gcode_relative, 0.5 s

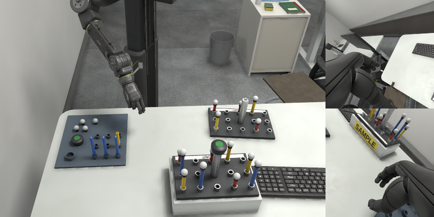R 136 -448 113, 10 11 -99, 77 -64 1, 33, tips 12 16 104, 20 63 106, 5 62 105, -8 33 55, -18 33 49. L 564 -67 613, 0 0 -100, -100 0 0, 81, tips 13 10 103, 18 -89 104, 3 -90 105, -11 -90 102, -24 -88 86. Base. Camera 677 -1301 957, -35 68 -64, 89 46 1

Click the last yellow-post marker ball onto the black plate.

T1 G91 G1 X-122.2 Y-47.4 Z-35.9 A-3.4 B3.3 C2.0 S33.0
T2 G91 G1 X0.2 Y-0.5 Z-0.2
